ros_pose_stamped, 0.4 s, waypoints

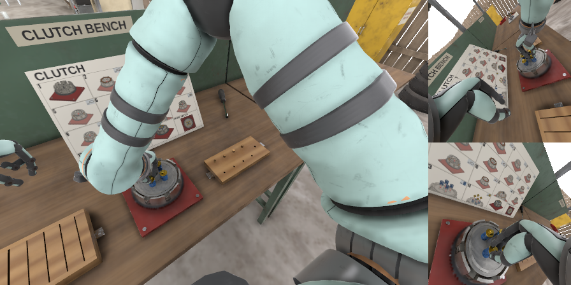R 436 -43 127, 0 0 -100, 79 -61 0, 8, tips 11 28 104, 20 46 106, 5 51 107. L 477 176 221, 0 -1 -100, -61 79 -1, 5, tips 13 -27 105, 13 -52 106, 6 -37 62. Base. Head -29 41. Camera 118 -39 549, 60 -37 -71, -48 -87 5
right_pose: {position: {x: 0.4361, y: -0.0430, z: 0.1267}, orientation: {x: -0.897, y: -0.443, z: -0.001, w: 0.002}}
right_gripper: {position: 0.0083}
right_thumb: {thumb_x: 0.0110, thumb_y: 0.0276, thumb_z: 0.1044}
right_index: {index_x: 0.0203, index_y: 0.0464, index_z: 0.1056}
right_middle: {middle_x: 0.0055, middle_y: 0.0508, middle_z: 0.1069}
left_pose: {position: {x: 0.4775, y: 0.1765, z: 0.2212}, orientation: {x: 0.324, y: -0.946, z: 0.004, w: 0.001}}
left_gripper: {position: 0.0046}
left_thumb: {thumb_x: 0.0128, thumb_y: -0.0271, thumb_z: 0.1045}
left_index: {index_x: 0.0128, index_y: -0.0519, index_z: 0.1057}
left_middle: {middle_x: 0.0056, middle_y: -0.0365, middle_z: 0.0621}
base: {forward: 0.0000, left: 0.0000, turn_left: 0.000}
head: {pan: -0.509, tilt: 0.708}

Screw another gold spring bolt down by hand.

right_pose: {position: {x: 0.4350, y: -0.0429, z: 0.1249}, orientation: {x: -0.890, y: -0.457, z: 0.000, w: 0.002}}
right_gripper: {position: 0.0197}
right_thumb: {thumb_x: 0.0126, thumb_y: 0.0240, thumb_z: 0.1044}
right_index: {index_x: 0.0202, index_y: 0.0566, index_z: 0.1054}
right_middle: {middle_x: 0.0055, middle_y: 0.0561, middle_z: 0.1057}
left_pose: {position: {x: 0.4776, y: 0.1763, z: 0.2212}, orientation: {x: 0.324, y: -0.946, z: 0.004, w: 0.001}}
left_gripper: {position: 0.0050}
left_thumb: {thumb_x: 0.0128, thumb_y: -0.0275, thumb_z: 0.1046}
left_index: {index_x: 0.0125, index_y: -0.0524, index_z: 0.1056}
left_middle: {middle_x: 0.0055, middle_y: -0.0365, middle_z: 0.0619}
